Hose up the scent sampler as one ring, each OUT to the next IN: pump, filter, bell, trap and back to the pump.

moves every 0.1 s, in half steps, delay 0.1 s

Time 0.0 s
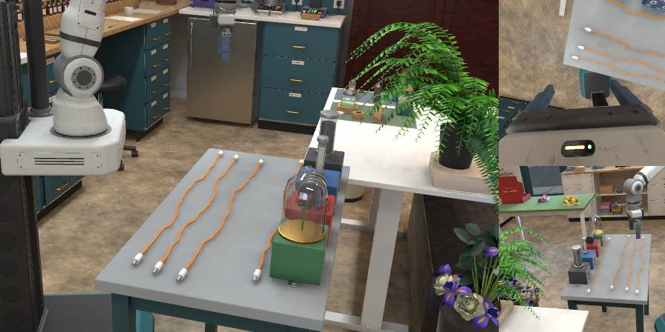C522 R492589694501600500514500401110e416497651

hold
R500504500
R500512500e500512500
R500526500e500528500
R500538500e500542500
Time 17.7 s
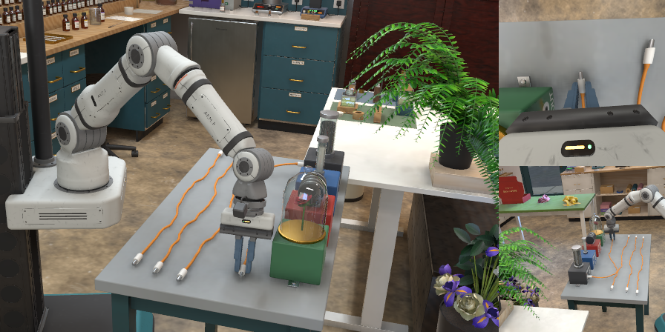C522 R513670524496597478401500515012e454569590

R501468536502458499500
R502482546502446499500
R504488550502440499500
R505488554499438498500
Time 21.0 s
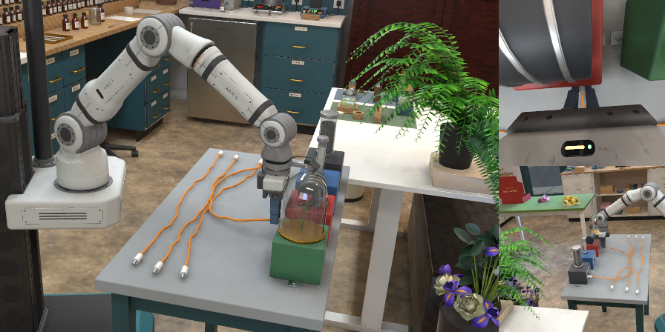C522 R532663570505600499479500402012e457561608

R519500495
R523500494499496496500
R527500492498494494500
R530500493498502494500
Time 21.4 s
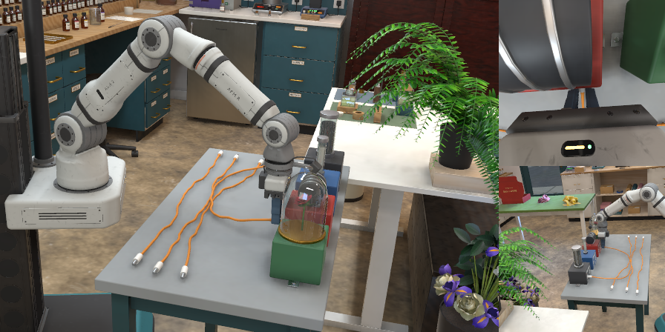C522 R533663570503600500480501402012e459563608

R532502494498510494500
R534502494497504493500
R527500492498494494500
R528500494
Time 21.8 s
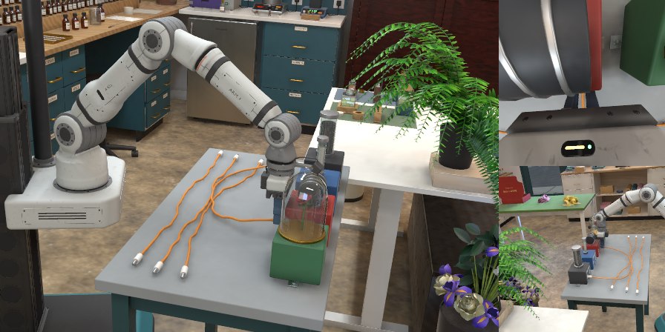C522 R534663570504600500478501402012e459563608

R526500495497500497500
R518500497
R508500499
R500500500
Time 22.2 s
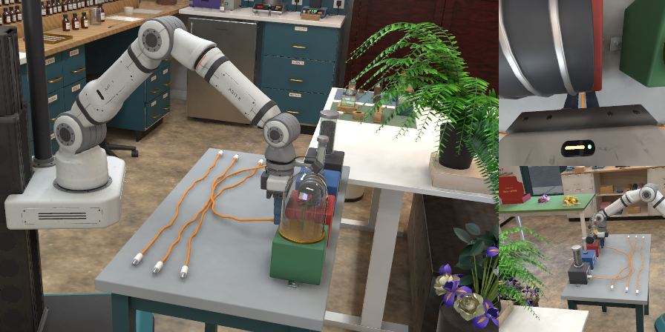C522 R535663570505600499479500402012e459563608

R493500503
hold
R493500503
hold
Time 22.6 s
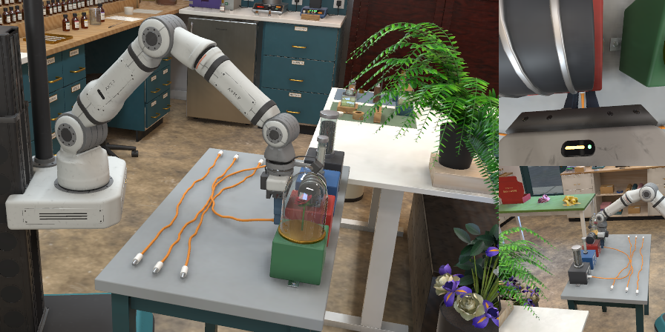C522 R535663570506600498479500402012e458562608

hold
R493500503501500502514
hold
hold
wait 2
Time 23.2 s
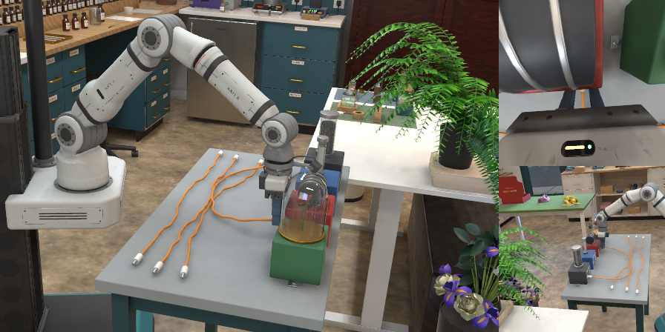C522 R534663570506600498479500402026e458562608

hold
R496494500
R492482501
R487466511499496498500
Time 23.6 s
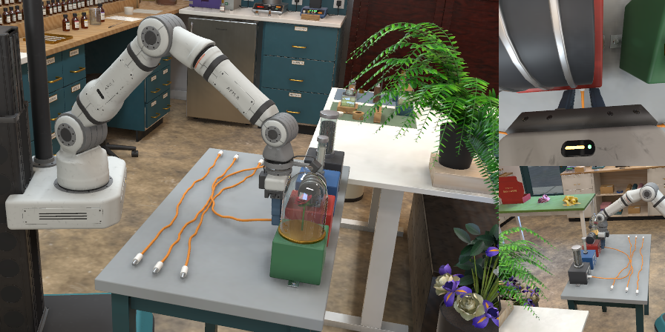C522 R533663570505600499479500402026e457561608

R482452526499492498500
R481456558501478497500
R486476599500462496500
R492494629500450496500
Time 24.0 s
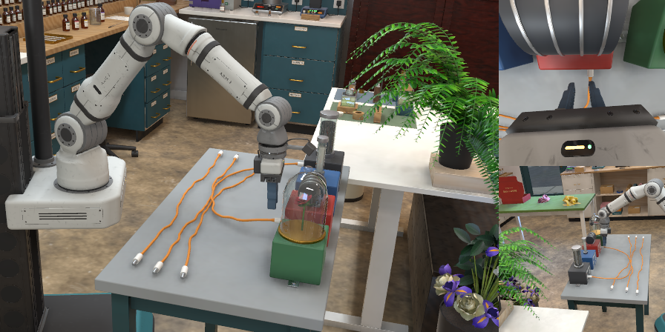C522 R530655578507600499490500401026e452555613

R495500641500446496500
R493500641502446495500
R493500641502446495500
R493500641504446494500
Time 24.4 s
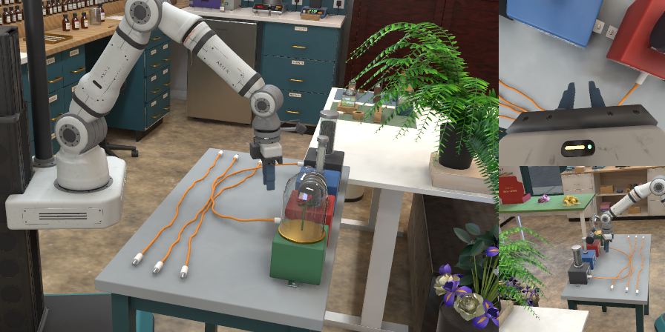C522 R529655607511599503527500404026e447549625

R495500641504446494500
R493500641504446494500
R495498641504446494500
R493500641505446496500
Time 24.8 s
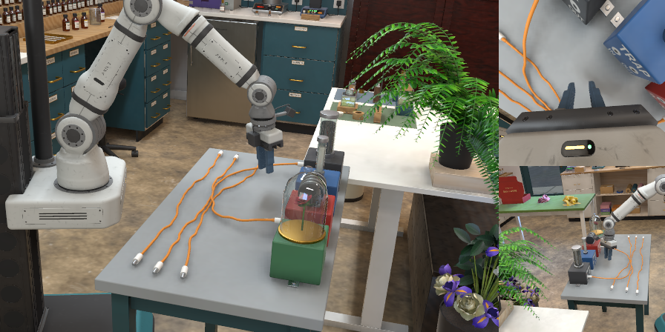C522 R528655635512599509561499421026e443546635

R495500641507444495500
R495504641507444497500
R495508636507446497500
R495518624506452498500
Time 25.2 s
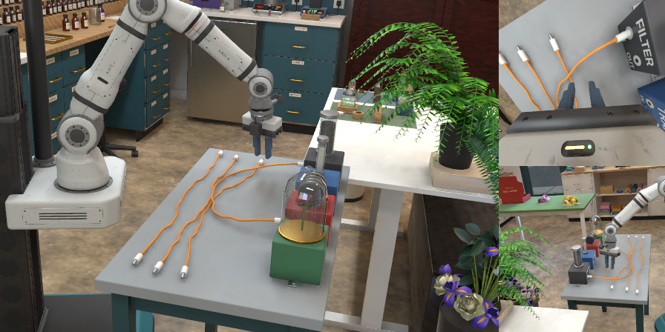C522 R526655664510598516587500450026e443546644

R496530604506460498500
R498532575504472499500
R498526548504482499500
R499514526502490499500
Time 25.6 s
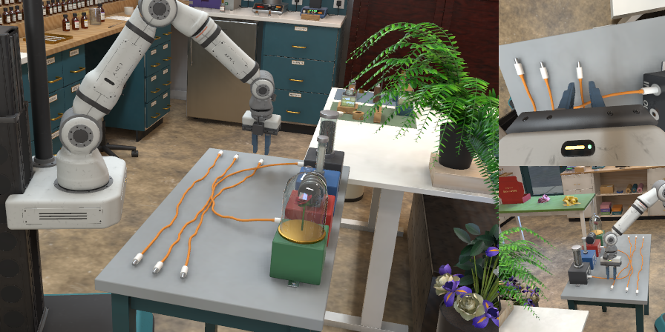C522 R526661683506598521596500474026e448550652

R500506511
hold
hold
hold
hold
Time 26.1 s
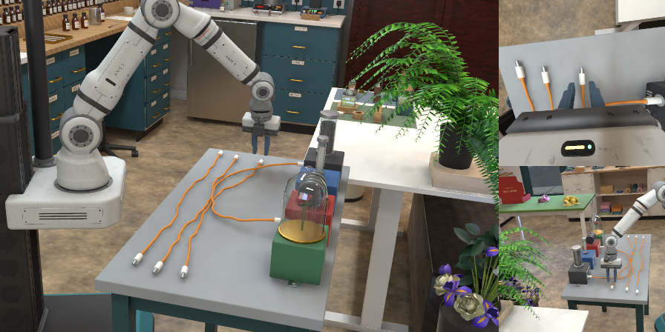C522 R526662686506597522597500477026e449551654

R500508500501502502500
R501520502
R502536506500504500500
R501544508500504500500
R500540506500504500500
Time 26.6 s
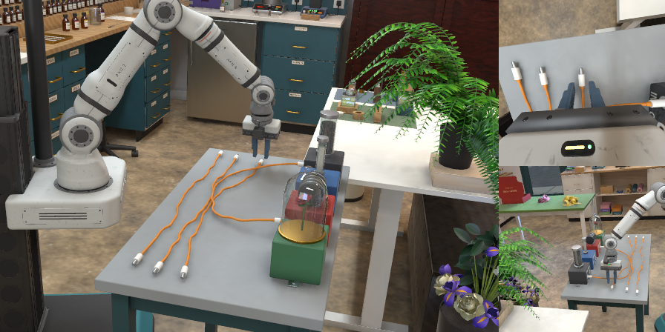C522 R526666686505597522597500475026e452552654

R501528504
R501512502
R500504500
hold
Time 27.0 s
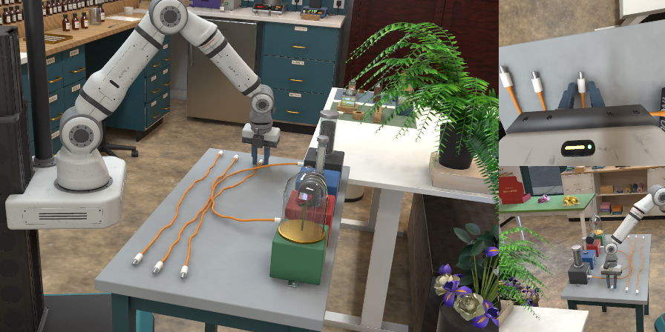C522 R526672687506597522596500473026e455555656

R500502500500500500474
hold
hold
hold
hold
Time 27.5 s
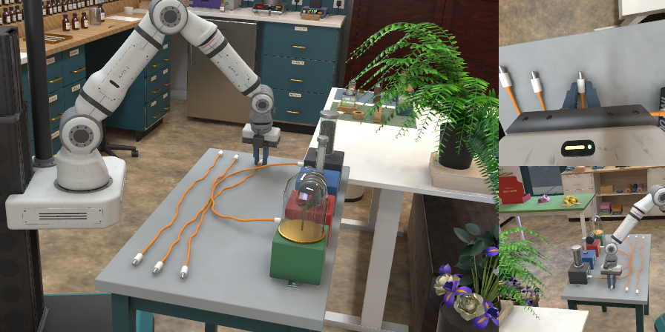C522 R527672687506597522596500473013e455555656

hold
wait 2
R498490501
R500476500501504502500
R505462496500516500500
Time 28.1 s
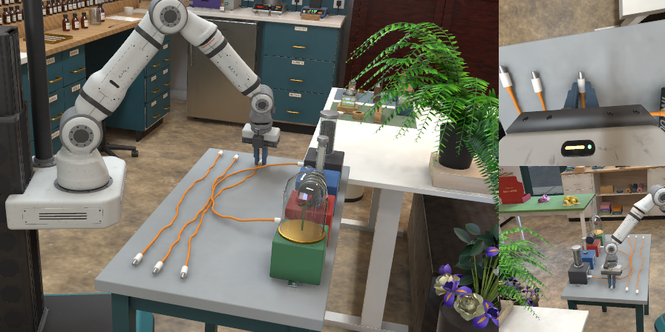C522 R526671687506597522596500473012e454554655

R507460491500532500500
R510466488500548500500
R514476486500560500500
R516480486500566500500
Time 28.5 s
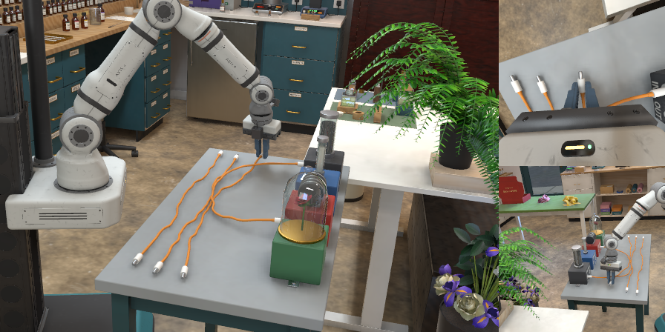C522 R528663685511597520586501450012e449551654

R513482484498568501500
R515480484498568501500
R515480484498568501500
R515482484500568500500
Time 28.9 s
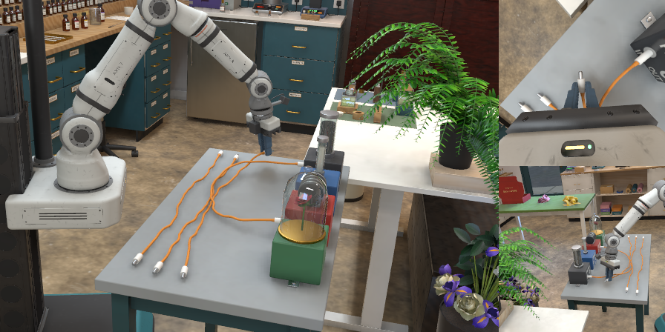C522 R531660682519597512554500416012e447549654

R515482484500570500500
R518484474500570500500
R523486459498566501500
R536492425498558501500
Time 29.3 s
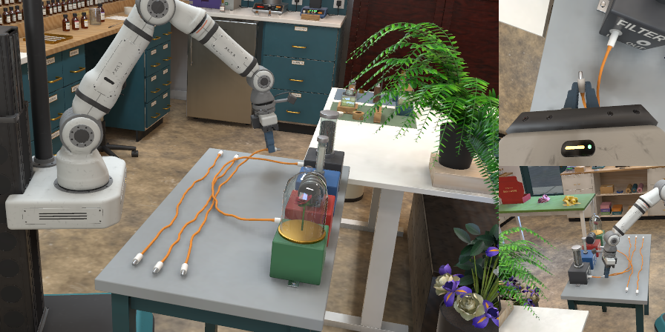C522 R534657679522597504514501401012e446549654

R546502395500546500500
R549522396500530500500
R543538420500516500500
R530540455
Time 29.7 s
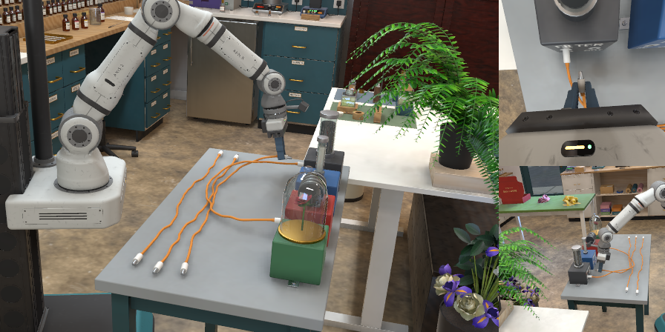C522 R542657661522598497481501402012e452551649

R521528475
R507514491
hold
R500500500
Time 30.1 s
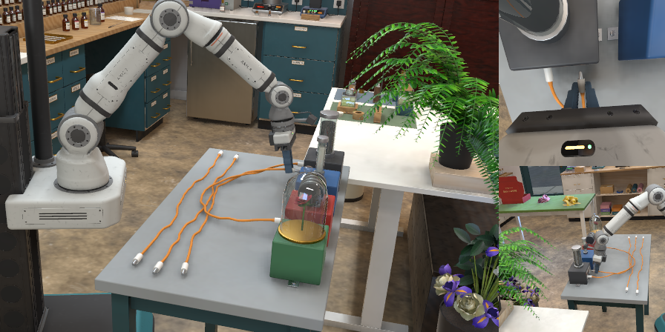C522 R547664654522598496479500402012e457555647

hold
hold
R504496500500502500500
R510494503
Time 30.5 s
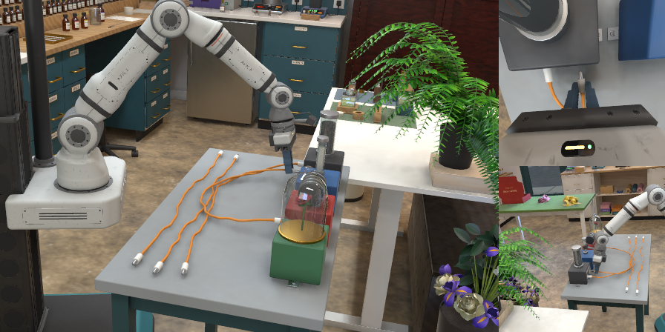C522 R547664654522598496479500402012e457555647

R515496501
R520498497
R521500494
R519500495
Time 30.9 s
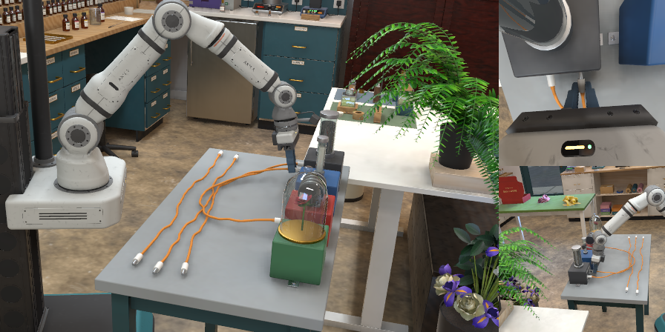C522 R550663654521598496478500402012e459557647

R520498497
R524498495
R526498495501496497500
R526498495500494496500
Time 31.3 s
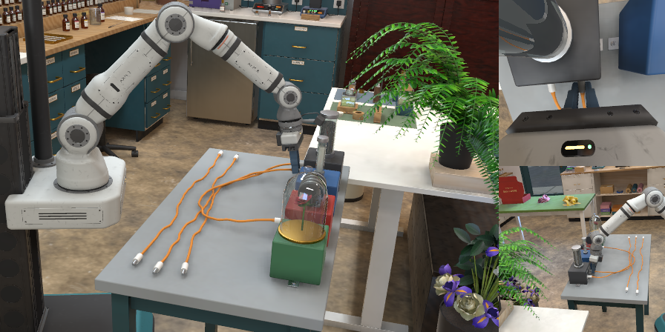C522 R552663653520598496478500402012e461559647

R530500495500502494500
R533500496500510494500
R534500494500504494500
R533500492499494492500
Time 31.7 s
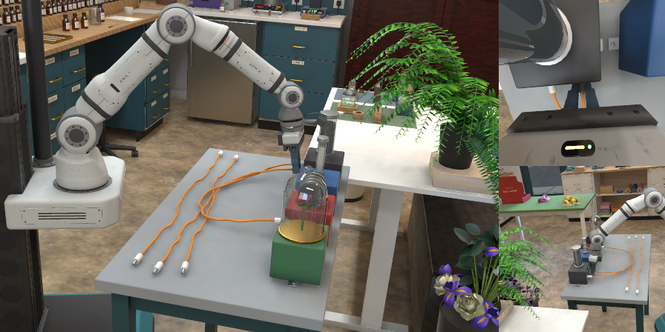C522 R552663653517598496476500403012e463560647

R533498492
R530498495498500490500
R520498497
R510498498
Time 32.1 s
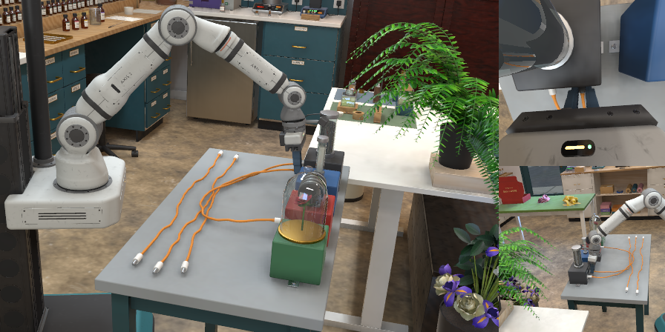C522 R553663653517598496479500402012e463560647

R503498501
R494498502
hold
hold
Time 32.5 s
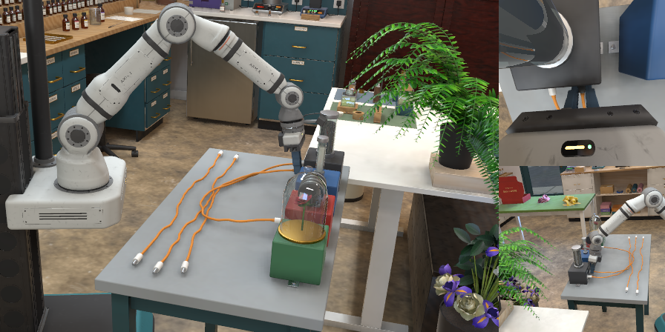C522 R553663653521598495478500402012e462559647

R494496502501500502514
hold
hold
hold
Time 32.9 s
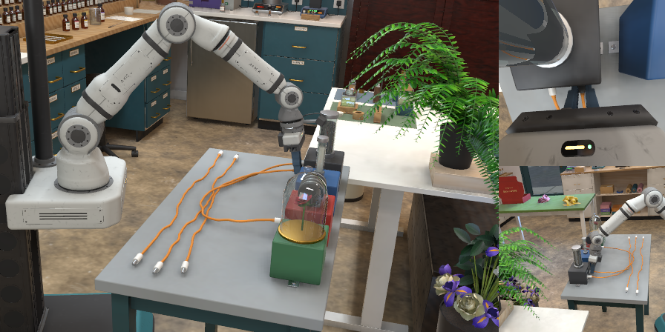C522 R553663653521598496478500402014e461559647

R498500501
hold
R498498501
R496488500
